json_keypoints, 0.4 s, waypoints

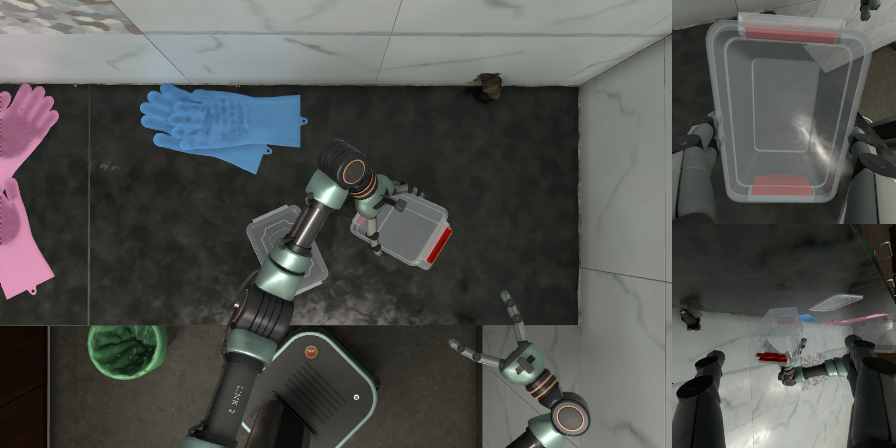R 607 32 173, 4 93 -37, -100 5 0, 126, tips 0 -76 146, 12 74 147, -12 73 147. L 634 305 157, 7 -66 -74, -98 -20 9, 126, tips 0 78 144, 12 -73 146, -12 -72 146. Camera 524 397 1198, 1 -1 -100, 71 -71 1
{"right": {"points": [601.7, -79.2, 216.7, 679.8, 28.9, 172.6, 533.8, 35.8, 173.1], "thumb": [0.0, -75.6, 145.6], "index": [11.5, 74.2, 146.8], "middle": [-11.5, 73.5, 146.9]}, "left": {"points": [625.8, 384.9, 246.2, 562.3, 290.9, 163.3, 705.0, 319.5, 150.3], "thumb": [0.0, 78.3, 143.9], "index": [11.5, -72.5, 146.0], "middle": [-11.5, -72.2, 145.7]}}

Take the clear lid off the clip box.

{"right": {"points": [601.4, -79.3, 216.7, 679.5, 28.8, 172.7, 533.6, 35.7, 173.2], "thumb": [0.0, -75.3, 145.6], "index": [11.5, 74.1, 146.9], "middle": [-11.5, 73.6, 146.8]}, "left": {"points": [640.3, 418.8, 262.6, 580.3, 361.1, 151.7, 711.3, 407.0, 144.0], "thumb": [0.0, 55.4, 150.9], "index": [11.5, -57.4, 150.1], "middle": [-11.5, -54.4, 150.8]}}
